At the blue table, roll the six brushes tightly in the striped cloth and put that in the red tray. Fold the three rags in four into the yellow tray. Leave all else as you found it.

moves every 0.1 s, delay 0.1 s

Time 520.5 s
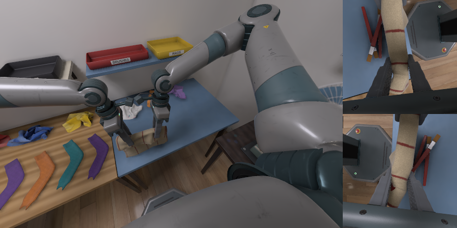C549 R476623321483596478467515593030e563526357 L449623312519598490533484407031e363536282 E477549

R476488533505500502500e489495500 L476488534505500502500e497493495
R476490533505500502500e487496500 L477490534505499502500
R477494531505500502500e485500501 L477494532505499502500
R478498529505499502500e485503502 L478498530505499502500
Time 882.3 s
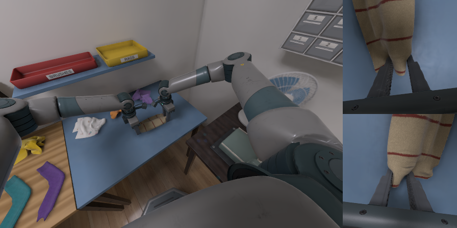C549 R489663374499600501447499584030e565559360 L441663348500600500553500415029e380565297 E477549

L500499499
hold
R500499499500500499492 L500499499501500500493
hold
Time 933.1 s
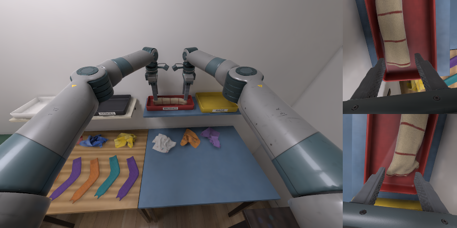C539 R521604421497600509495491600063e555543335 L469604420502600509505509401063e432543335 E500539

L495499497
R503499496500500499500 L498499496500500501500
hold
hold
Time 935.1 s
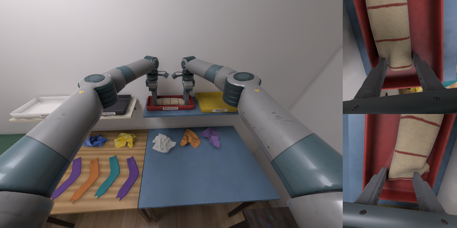C539 R522616419500600506495494600056e556547336 L468616420500600507505507400056e434549336 E500539

hold
hold
hold
R501501497500500500497 L499501497499500500497
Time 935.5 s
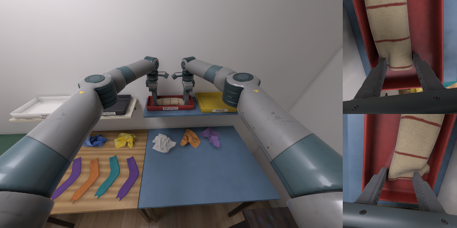C539 R522616419500600506495494600056e556548336 L468616420500600507505507400056e434550336 E500539

R501502498 L499502497
R500502498500500500497 L500502497500500500495
R500501498500500500493 L500501498500500500491
hold
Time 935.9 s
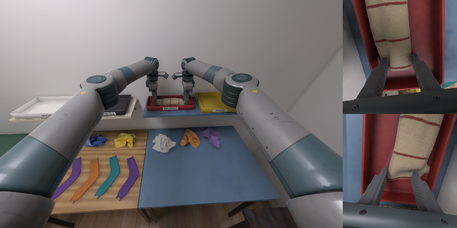C539 R522617420500600506495494600046e555549336 L468617420500600506505506400045e435550336 E500539

R500499498500500500494 L500499498500500500495
hold
R500499498501500500494 L500499498501500500495
R501499499
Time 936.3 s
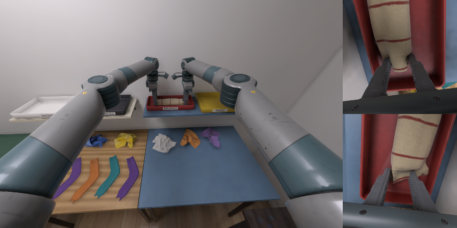C539 R522617420500600506495494600034e554549336 L468617420500600506505506400035e436550336 E500539

R501499499500500500495 L500500498500500500494
hold
R500500497
hold
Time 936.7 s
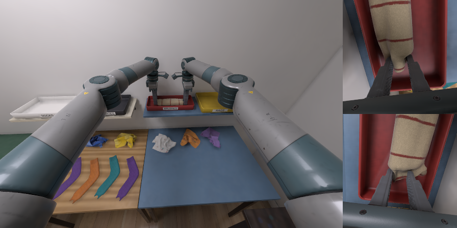C539 R522617421500600506495494600029e552549336 L468617421500600506505506400029e437550336 E500539

R500499497 L500499497
hold
R500499497501500500497 L500499497500500500496
R501500497501500500497
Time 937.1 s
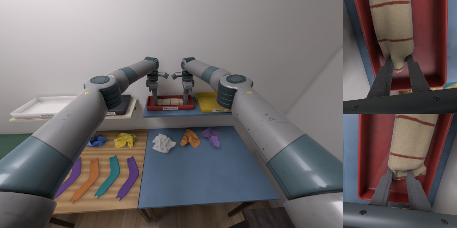C539 R522617421500600506495494600029e551550336 L468617421500600506505506400028e438550336 E500539

hold
R501499496500500500500
hold
R500499496
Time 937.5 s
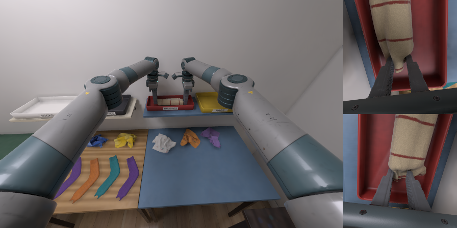C539 R522617421500600506495494600027e552549336 L468617421500600506505506400026e438550336 E500539

hold
hold
hold
hold
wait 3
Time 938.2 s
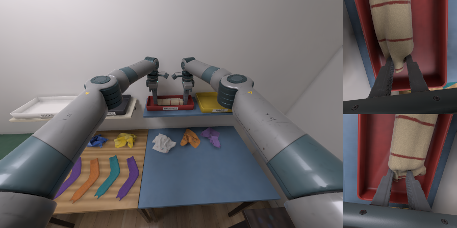C539 R522617421500600506495494600027e551549336 L468617421500600506505506400026e438550336 E500539

hold
hold
hold
hold
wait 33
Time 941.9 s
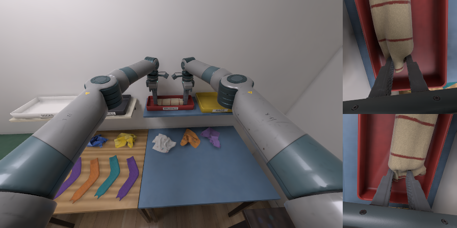C539 R522617421500600506495494600027e551549336 L468617421500600506505506400026e438550336 E500539

R500499496500500500497 L500500497500500500497
hold
hold
R501500496
hold
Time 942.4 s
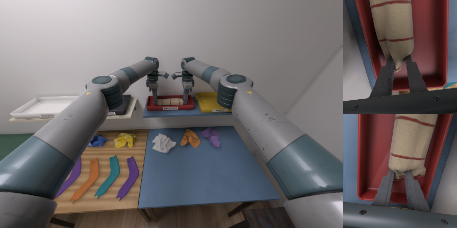C539 R522617421500600506495494600024e551550336 L468617421500600506505506400024e439551336 E500539

hold
hold
R501499496500500500496 L499499496501500500496
R500500497
hold
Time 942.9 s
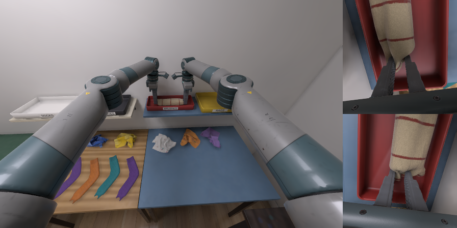C539 R522617421500600506495494600020e551550336 L468617421500600506505506400020e438551336 E500539

L500500497
hold
hold
hold
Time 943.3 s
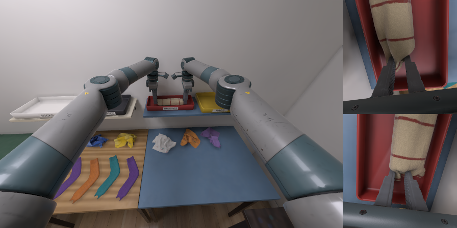C539 R522617422500600506495494600020e549550336 L468617421500600507505507400020e438551336 E500539

R501500496500500500492 L500499496500500500492
hold
R500500496 L500499497
hold
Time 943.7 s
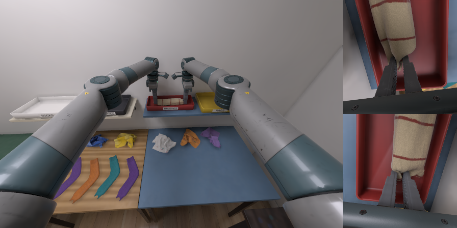C539 R522617422500600506495494600013e549550336 L468617421500600506505506400013e438551336 E500539

R500500496500500500494 L501500497500500500493
R500500496500500500494 L501500497500500500493
hold
hold
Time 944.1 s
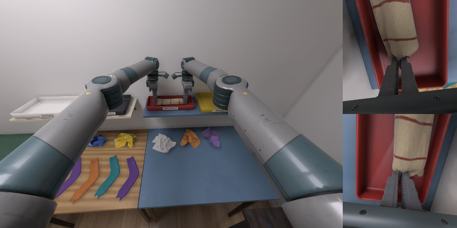C539 R522617422500600506495494600008e547550336 L468617421500600506504506400006e439551336 E500539

hold
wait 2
R499499496 L500498497
R499497496501500501500 L500496497
R499495495 L500494496
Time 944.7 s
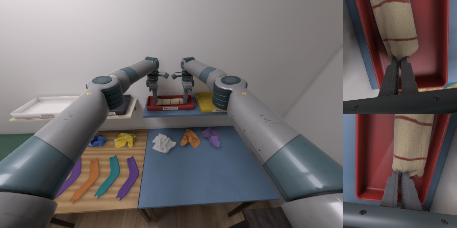C539 R522617422500600506495494600008e546550336 L468617422500600506504506400006e439551336 E500539

R500493494 L501493495501500500490
R500491495502500500500 L501491494502500500500e497492501
R500489495 L500490494e496492499
R500488495502500500500 L499489494502500500500e494494498
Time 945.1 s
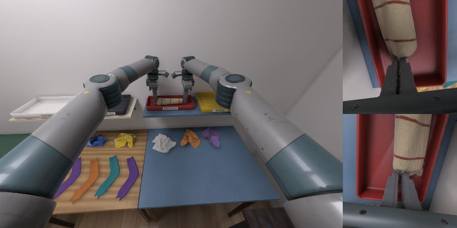C539 R521615422500600507495493600007e550549336 L468615421499600507504507400003e437549336 E500539

R500489495502500501500 L500489494502500499500
R501491496502500501500 L500491495502500500500
R501492497502500500500 L500492496
L500494497501499500500
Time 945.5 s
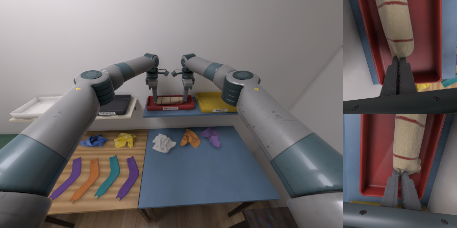C539 R522612422500600509495491599007e555546336 L469612420500600510504510401003e432546336 E500539

R501497497
hold
hold
L500499497
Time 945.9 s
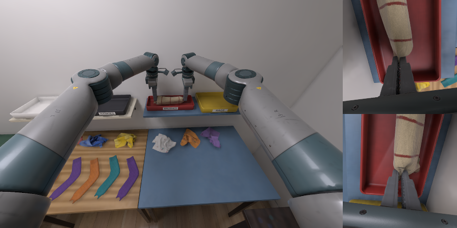C539 R522611422500599510495490599007e556545336 L469610420500599510505510401003e431545335 E500539

hold
hold
hold
hold
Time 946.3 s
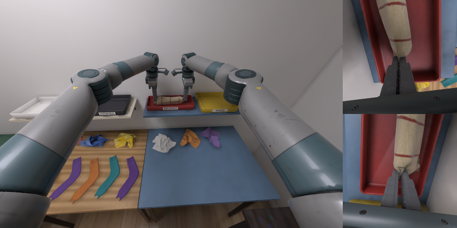C539 R522611422500599510495490599007e556545336 L469610420500599510505510401003e431545335 E500539

hold
hold
hold
hold
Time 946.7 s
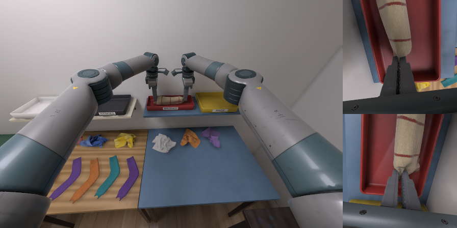C539 R522611422500599510495490599007e556545336 L469610420500599510505510401003e431545335 E500539

hold
hold
hold
hold
hold
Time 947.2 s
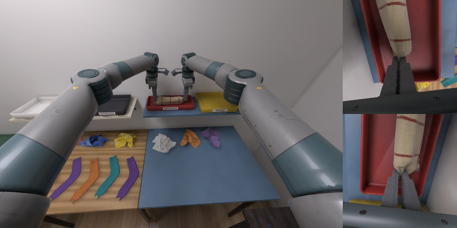C539 R522611422500599510495490599007e556545336 L469610420500599510505510401003e431545335 E500539

hold
R500497496502500500500 L500496496502500500500
R500494495504500500500 L500493495504500500500
R501491494506500501500 L499489494506500500500
R501490493506500501500 L499488493506500500500
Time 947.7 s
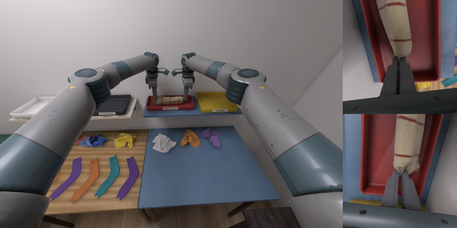C539 R522610421500599512495488599007e559544335 L469610419499599512505512401003e428544335 E500539

R501490493507500501500 L500487492507500500500
R500490493507500501500 L501488492507500500500
R500491492508500501500e521489496 L500489492508500500500
R500492490508500501500e522490495 L500490491508500500500
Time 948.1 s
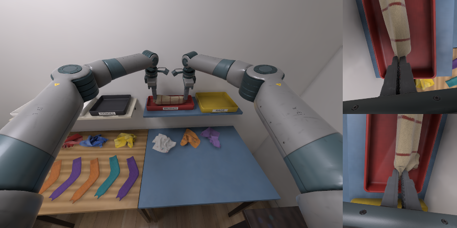C539 R522607420499598521496479598007e570541334 L468606418499598521505521402003e419540333 E500539

R500491489509500501500 L500490490509500500500
R501491488509500501500 L500490489509500500500e482490494
R500492489509500501500 L500491488509500500500
R500493489509500501500 L500492489509501500500
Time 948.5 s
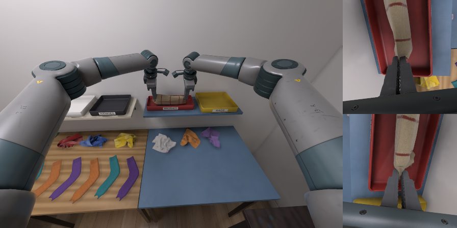C539 R522604416499595532496468595007e580536332 L469602415499595532505532405003e410537331 E500539

R500495490507500500500 L500493490507500500500
R500495491506499500500 L500495491506500500500
hold
hold
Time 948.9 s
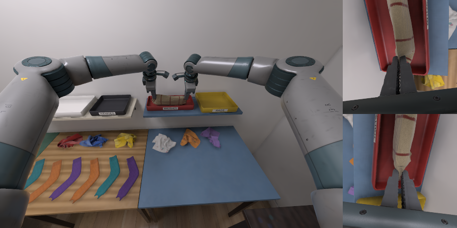C539 R522602413498591541496459591007e586534330 L468600412498591541505541409003e404534329 E500539

hold
hold
hold
hold
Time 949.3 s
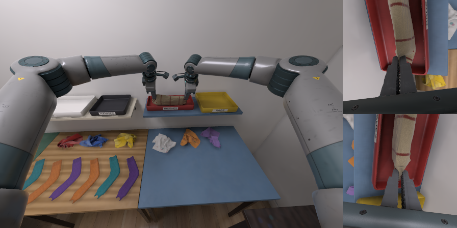C539 R522602413498591542495458591007e587534329 L468600411498591542505542409003e403534328 E500539

R499498500 L500498499
hold
hold
R500499500501501500500
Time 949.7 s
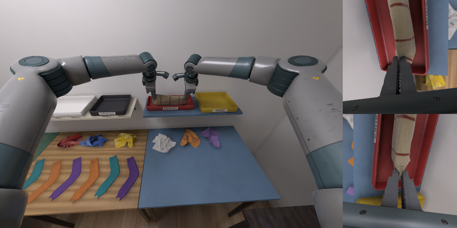C539 R521602413498591542495458591007e587534329 L468600411498591542505542409003e403534329 E500539

hold
hold
R500499498500500500500
hold
R500496498 L500496498
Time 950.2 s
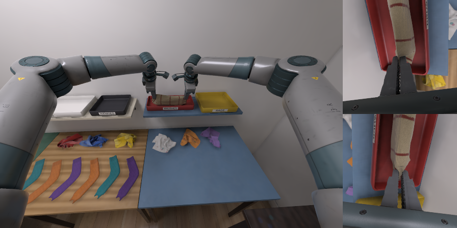C539 R521602414498591543496457590007e587534329 L469600411498591542505542409003e404534329 E500539

R500489497 L500491497
R500482496 L500486496
R501478495 L500482495
R501478494 L500482494
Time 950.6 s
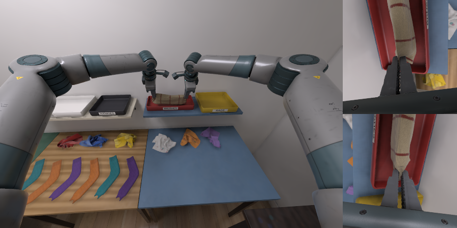C539 R521599413498591542496458590007e587532329 L469598411499591542505542409003e403533328 E500539

R500480493 L500484494
R500484492e498490498 L500487492
R500490489e500493498 L500490490500501501500
R501493485499501500500 L500493486
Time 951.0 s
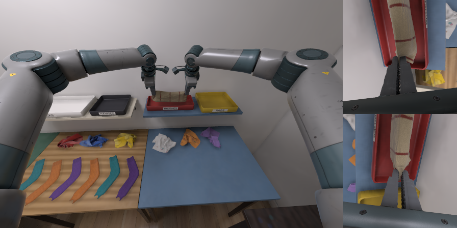C539 R521592412498591542496458590007e588529328 L469592409498591542505542409003e403530327 E500539

R501494481 L501495481499500500500
R502495477498501500500 L502495476e494496497
R502496473 L502495473498500500500e493495496
R502496471498500500500 L502496471498501500500e493494496
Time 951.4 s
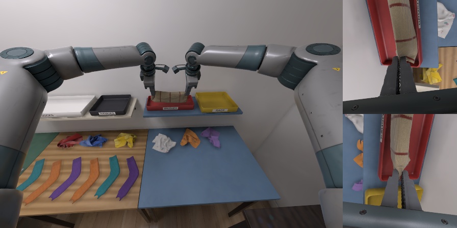C539 R522590406499591541497459591007e590526326 L469590404498591542504542409003e400528326 E500539

R502497469498500500500 L501497470498501500500e493495496
R503498469497500500500 L502498470498500500500
R502499469 L502499470497500500500
R502499470497500500500 L502499471497500500500
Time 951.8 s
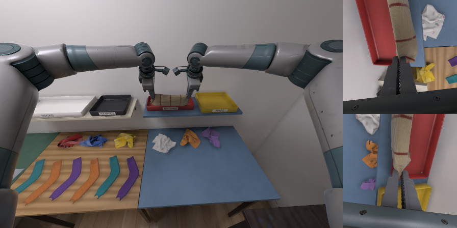C539 R522590395499592539497461592007e595524324 L469590394498592540503540408003e397525324 E500539

R502500471 L502500471497500500500
R503502470497501500500 L502502470497500500500
R503505469497501500500e507498496 L503505469497501500500
R503507467496500500500 L503507468497501500500
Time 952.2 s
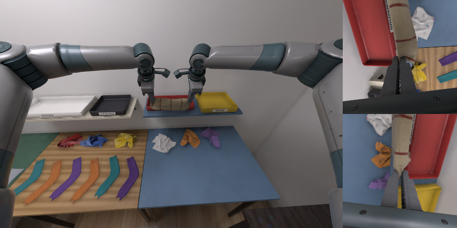C539 R523590385499593537497463593007e599523322 L470590383498593537503537407003e394525322 E500539

R503509467496500499500 L503509468496501500500e495501498
R503511466496500499500 L503511468496500500500e497501499
R504513467496501500500 L503513469496500500500e498503500
R504514469496501500500 L503514470496500500500e498505501
